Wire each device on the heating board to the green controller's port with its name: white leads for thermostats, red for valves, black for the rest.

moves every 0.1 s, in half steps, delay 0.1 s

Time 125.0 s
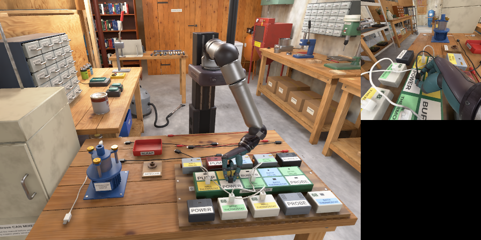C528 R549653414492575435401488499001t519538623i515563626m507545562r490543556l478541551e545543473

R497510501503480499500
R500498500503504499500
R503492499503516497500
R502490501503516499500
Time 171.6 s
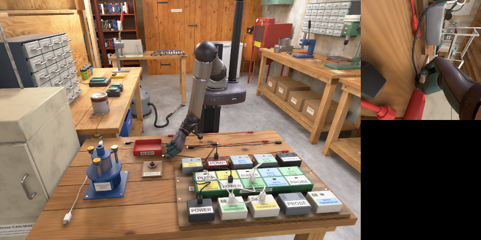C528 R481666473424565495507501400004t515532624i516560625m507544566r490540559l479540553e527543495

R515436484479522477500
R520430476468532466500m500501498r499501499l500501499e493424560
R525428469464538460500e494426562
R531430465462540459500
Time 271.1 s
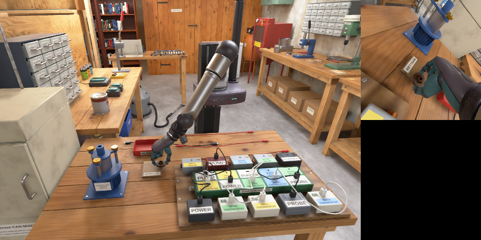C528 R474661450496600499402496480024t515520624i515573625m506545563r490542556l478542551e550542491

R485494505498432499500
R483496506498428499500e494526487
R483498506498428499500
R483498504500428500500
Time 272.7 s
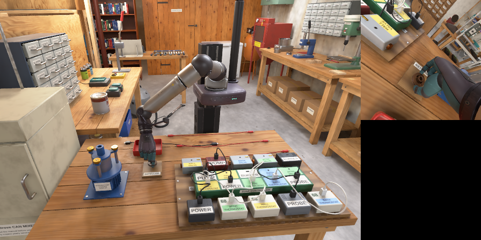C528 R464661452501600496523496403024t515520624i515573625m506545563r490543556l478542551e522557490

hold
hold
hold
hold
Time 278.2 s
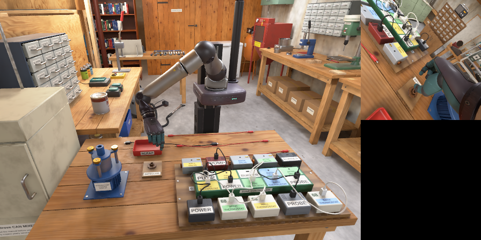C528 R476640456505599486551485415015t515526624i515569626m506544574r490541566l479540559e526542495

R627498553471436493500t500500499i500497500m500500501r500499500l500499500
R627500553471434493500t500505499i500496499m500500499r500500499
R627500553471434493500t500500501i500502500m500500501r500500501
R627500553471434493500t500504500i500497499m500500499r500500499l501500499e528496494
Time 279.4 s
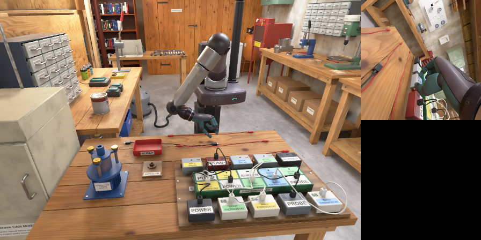C528 R541640480546582465589460523010t515529624i515565625m506544574r490540566l479539559e543535495

R625500548471436493500e573488506
R625500548471436493500
R625500548472436495500
R625500548472436495500
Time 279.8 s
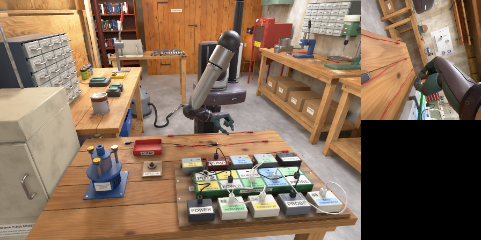C528 R564640488561574472571464561010t515529624i515565625m506544574r490540566l479539560e554533496

R624500545472436495500
R626502546473436493500
R626504546471436493500
R624510545470436494500
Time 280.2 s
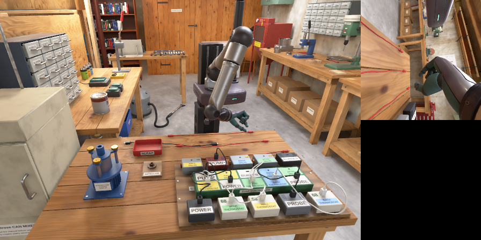C528 R586640496571569485542476588010t515529624i515565625m506544574r490540566l479539560e568529501

R620520544470438494500
R607534539474442496500
R587548530476448495500e574528510
R558560521483460495500
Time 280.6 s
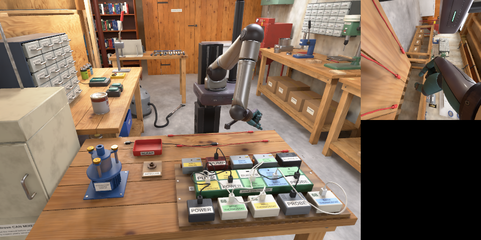C528 R607643504576565501506491599010t515529624i515565625m506544574r490540566l479539560e581528506

R533564513488474497500
R514556508494486500500
R503542503
R499524502
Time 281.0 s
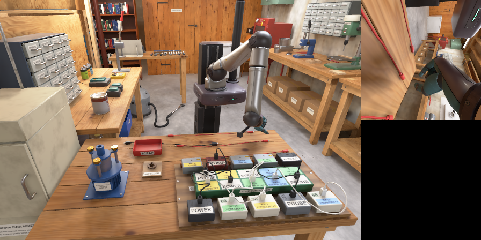C528 R616653507576564511486500599010t515529624i515565625m506544574r490540566l479539560e590535504

hold
R497502501
hold
hold
hold
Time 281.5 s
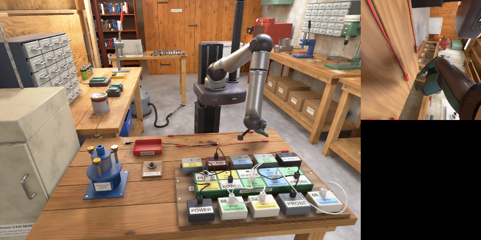C528 R616656507575565511486500599010t515529624i515565625m506544574r490540566l479539560e590538503

hold
hold
hold
R496500500
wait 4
R497516503499500497500
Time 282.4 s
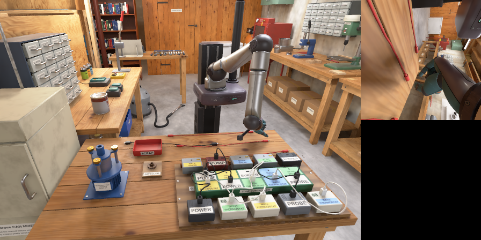C528 R615657507575565511486500599010t515529624i515565625m506544574r490540566l479539560e590538503

R497536503
R497550503
R497550501
R499538502
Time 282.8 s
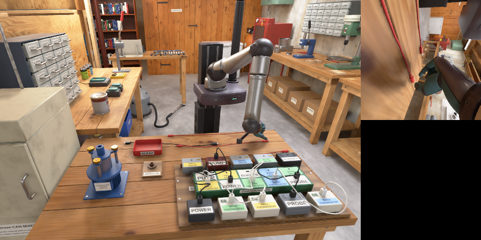C528 R615663507576564511486500599010t515529624i515565625m506544574r490540566l479539560e591542500

R499524502
R499512502
hold
hold
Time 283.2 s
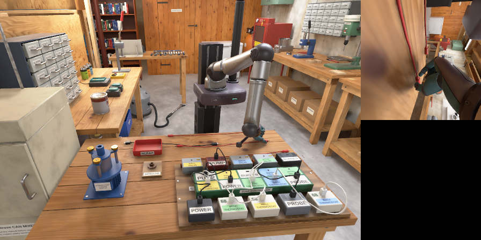C528 R615667507576564511486500599010t515529624i515565625m506544574r490540566l479539560e591547498

hold
Rt500504500i501495500
hold
Rt500504500i501495500
Rt499504500i500495500
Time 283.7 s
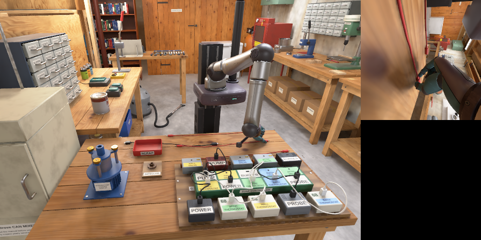C528 R615667507576564511486501599005t515532624i516561626m506544574r490540566l479539560e591547498

Rt500503500i500495500
R497500501t500499500i500498499
Rt501505498i501494497m500500499r500500499l500500499
Rt501511496i502489495m500500497r500500497l501500497
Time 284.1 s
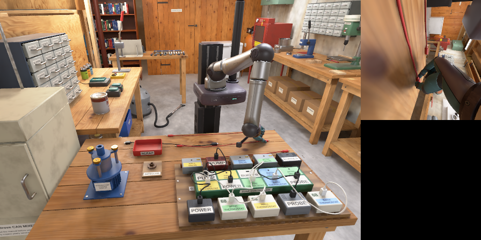C528 R615667507576564511486500599004t515532624i516558626m506544574r490540566l479539559e591547498

Rt502515495i502488495
Ri502489496m500500497r500500497
R497498501m500500497r500500497l501500497
R497496501m500500497
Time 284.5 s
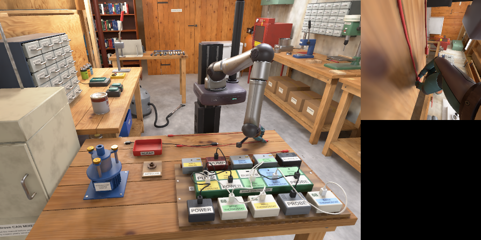C528 R615667507576564511486501599002t515534624i516557625m506544571r490540563l479539557e591547498

R497490501m500500497r500500497
R497476501m500500497r500500497l500500498
R494458498499498504500
R486432486490492515500m500500497r500501497l500501498
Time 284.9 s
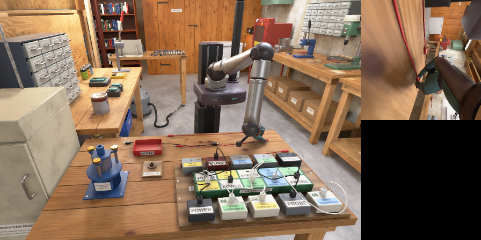C528 R615665507576564511486500599002t515534624i516557625m506544567r491540559l479539554e591546498

R473410470481484527500
R458394449472476538500m500500497l500501499
R445392433469472546500r499501499l500501499
R433408415465470551500
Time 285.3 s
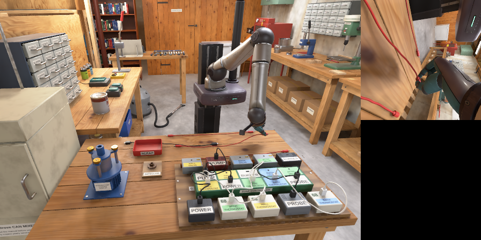C528 R610651501564577510475509596002t515534624i516557625m507544564r491541557l479540552e593532509

R422428404464470552500m500501499r499501499l500501499
R414454397464470552500
R410472391464470552500e559522530
R408486390464470552500e592556528
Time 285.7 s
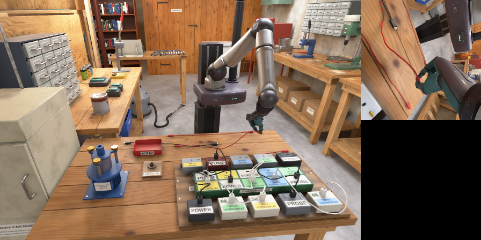C528 R596640484537593501455517588002t515534624i516557625m507545563r490542556l478541551e596522522

R408494390464470552500e617588530
R408496390462468552500e624614530
R406498389461468554500e621640527
R406498391461468554500e608662520
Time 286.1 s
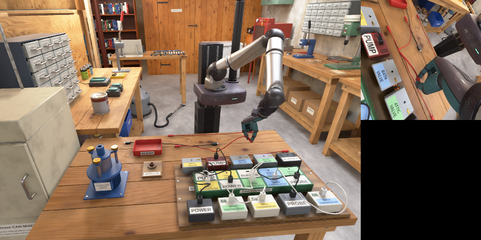C528 R579639465509598485435517574002t515534624i516557625m507545563r490542556l478541551e612534526

R406498391463468554500e586668511
R406498391463468554500e560664500
R406500391464468552500e539662494
R413504401465470549500
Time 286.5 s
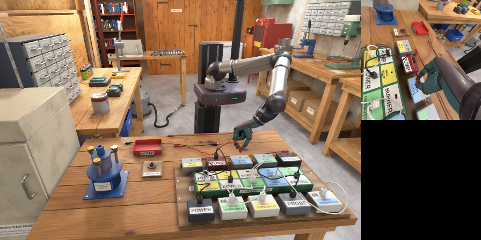C528 R562638446484592464419508558002t515534624i516557625m507545563r490542556l478541551e627560528

R421508412470474544500
R439522432476480533500
R454536454485486522500
R472542474491492512500
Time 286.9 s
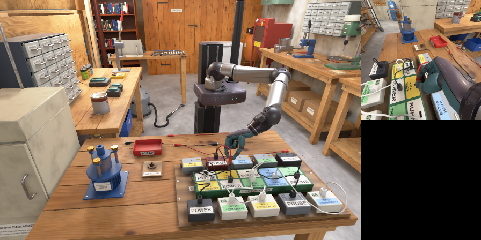C528 R550639430470579447411497545002t515534624i516557625m507545563r490542556l478541551e629581525

R485538490
R494524498
hold
hold
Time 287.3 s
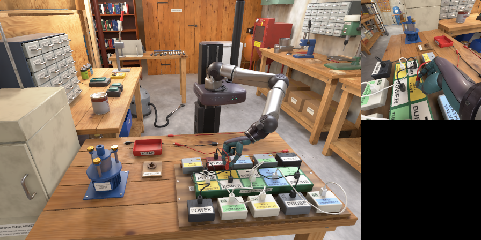C528 R547645428468576444410495544002t515534624i516557625m507545563r490542556l478541551e628589524

hold
hold
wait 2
R497504503500500496500
R496508505499500491500
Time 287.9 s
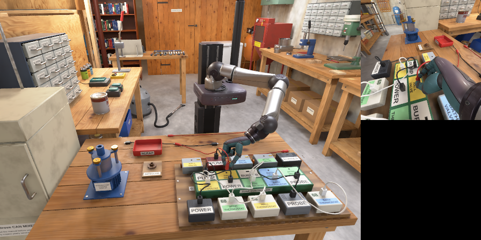C528 R547645428468576444410495544002t515534624i516557625m507545563r490542556l478541551e628589523

R496512505
R497512503
R497514501501500498500
R497516501
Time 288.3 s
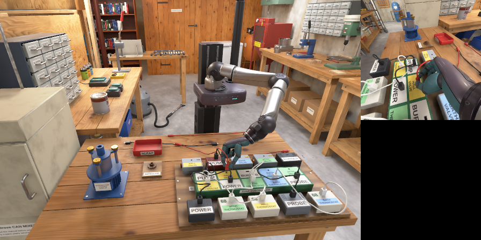C528 R547648428471577444410498544002t515534624i516557625m507545563r490542556l478541551e628588523

R497512501
hold
hold
hold
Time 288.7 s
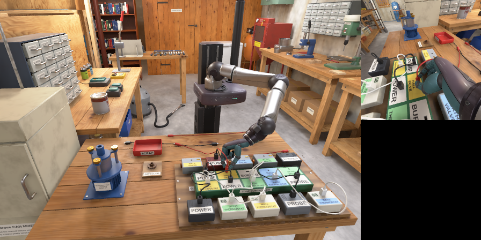C528 R547649428471578444410498544002t516534624i516557625m507545563r490542556l478541551e628589523

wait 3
Rt501520493i503480492r500501500l500500501
R497504501t502527489i505473487
R499508502500494500500t502528488l500501500
R499512502500486500500i505473486
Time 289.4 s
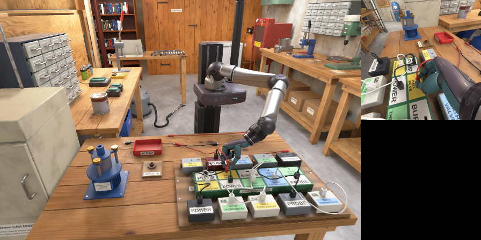C528 R547649428471578444410498544001t516534624i516556625m507545563r490542556l478541551e628589522

R499516502501474498500t502529487
R497518503501464498500i505472486
R495518502501456498500
R495516502500452500500
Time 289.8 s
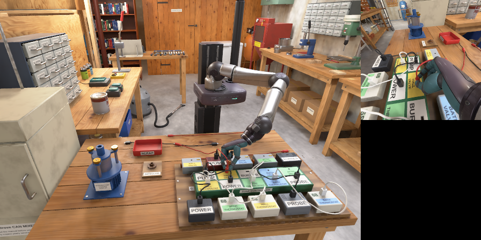C528 R547650428479578441405499532001t516535624i517556625m507545563r490543556l478542551e629587524

R495514502500452500500
R496514500500456500500
R498514499502482501500
R503512497503512499500
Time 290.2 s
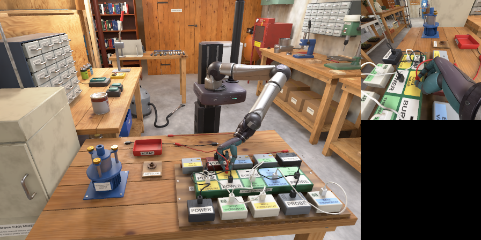C528 R547651429495577437400498506001t519535624i517556625m507545563r490543556l478542551e627575522

R507508499503534499500
R508502497501544498500
R505498498500542500500
R503498499500538500500
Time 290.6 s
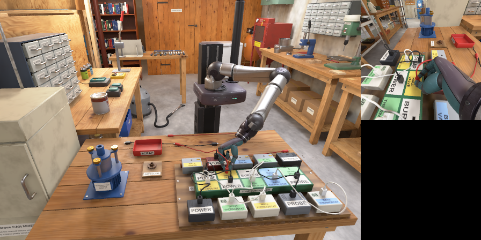C528 R547651429487578438402498518001t518535624i517556625m507545563r490543556l478542551e629583525

R502498501500526500500
hold
hold
Rt503526489i505474487r500501499
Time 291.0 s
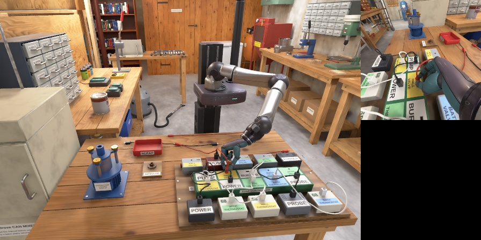C528 R547651428477578441406498535001t516535623i517556625m507545563r490543556l478542551e629589525

Rt502523491i504476489m500500499
Rt501515495i502484494l500500499
R497500501t501513496i502486495m499500500l500499500
Rt500506499i501495498m500500502r500500503l500500502
Rt500497500i500505499m500497507r500496506l501497505
Rt500495500i499508500m500499510r500497509l501498508
